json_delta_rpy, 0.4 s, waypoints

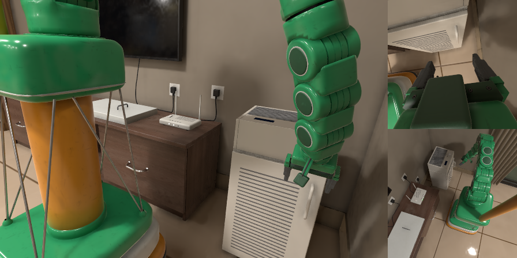R 290 -638 519, 50 2 -87, 1 -100 -2, 94. Camera -348 -628 855, 82 46 -34, 50 -86 4

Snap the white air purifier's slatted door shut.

{"done": true}
